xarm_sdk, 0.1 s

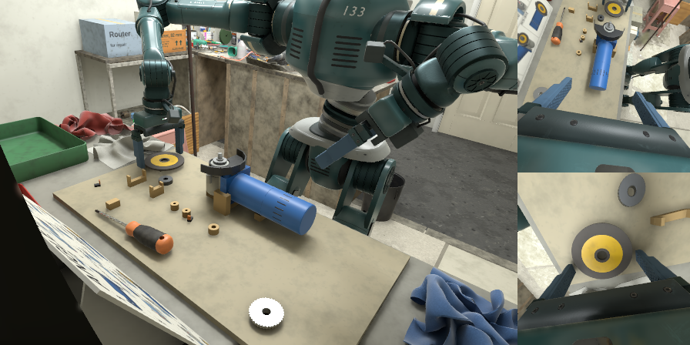R 377 -279 32, 0 0 -100, 100 0 0, 110. L 379 203 216, 0 -64 -77, -100 0 0, 110. Base. Camera 875 405 438, -71 -52 -47, -62 78 7
right.set_servo_cartesian([376.8, -279.4, 31.9, 179.9, 0.2, 89.9])
right.set_gripper_position(850)
left.set_servo_cartesian([378.6, 202.7, 216.2, -180.0, -40.1, -90.0])
left.set_gripper_position(850)
base.move(0.0, 0.0, 0.0)

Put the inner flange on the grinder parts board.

right.set_servo_cartesian([378.0, -277.5, 46.9, 179.9, 0.2, 89.9])
right.set_gripper_position(541)
base.move(-0.2, -0.2, 0.0)
